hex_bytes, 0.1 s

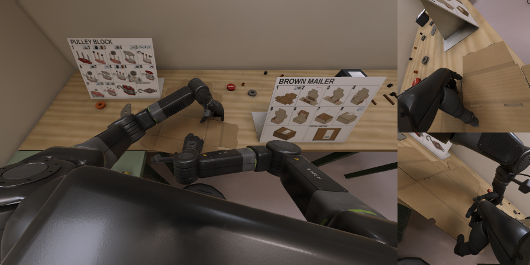R -36 552 231, 2 99 12, 10 -12 99, 29, tips 16 17 107, 16 78 108, 6 44 75, -10 40 66, -22 39 60. L 73 574 408, -15 99 -3, -97 -15 -20, 72, tips 15 12 123, 15 -106 124, 6 -44 74, -10 -40 66, -21 -39 59. Base. Head 14 59. Camera 595, 0 86 50, 100 0 0

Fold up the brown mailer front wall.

800800800800800800B288008008008008008008008008008008008008008008007FF8017FB800800800403800800800800800800800800800800800800800800800800800800800800
